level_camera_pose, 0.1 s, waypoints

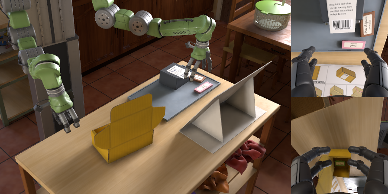R -262 877 1023, 18 98 -2, -55 12 82, 40, tips 19 -28 131, 18 28 131, -18 28 131, -18 -28 131. L 280 936 1506, -1 100 0, 71 1 70, 126, tips 19 71 146, 18 -71 147, -18 -71 147, -18 71 147. Base. Camera 1068, 1 59 81, 100 -3 0
R435719506518598498445512582040t500500500i500500500m500500500r500500500 L570734626499600500571501570126t500500500i500500500m500500500r500500500 B500500500

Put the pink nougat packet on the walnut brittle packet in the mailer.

R435719506518598498446512583040 L579734636500600500570500571126t500500501
